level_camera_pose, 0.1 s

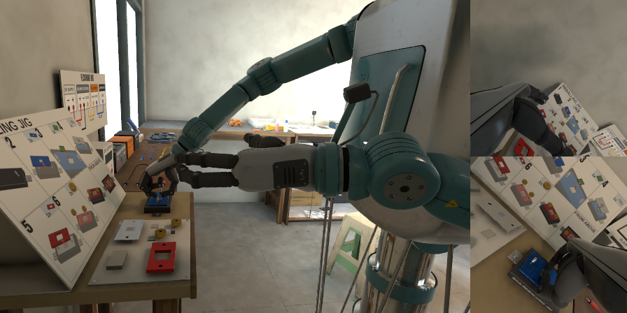R -202 329 756, -2 100 0, -99 -2 -16, 3, tips 18 33 106, 18 59 108, 6 44 64. L -17 90 388, -62 1 78, 77 -21 61, 96, tips 15 12 123, 21 -106 124, 4 -106 125. Camera 347, 1 25 97, 100 -6 0
R449582439498600500401498484003t500500500i500500500m500500500 L496523347438501578577479561096t500500500i500500500m500500500

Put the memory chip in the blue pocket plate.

R449582439498600500401498483000t500503498i501497499
